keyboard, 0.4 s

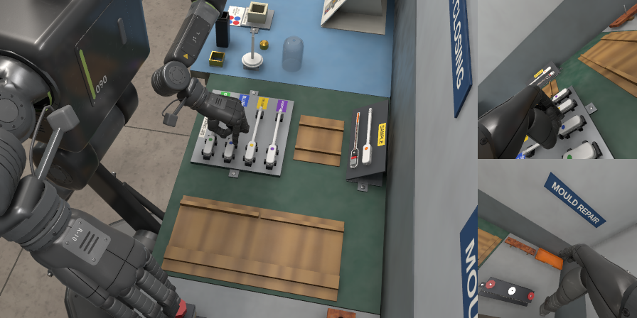R -134 608 273, 0 100 0, 93 0 -36, 96, tips 15 -12 123, 21 106 124, 4 106 125, -13 107 122, -28 104 102. L -13 1052 850, 24 97 -5, -95 24 19, 0, tips 21 -44 80, 17 -47 124, 6 -44 74, -10 -40 66, -22 -39 60. Base. Camera 1102, 0 80 60, 100 0 0

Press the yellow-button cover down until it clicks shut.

L> d31 f7 s5
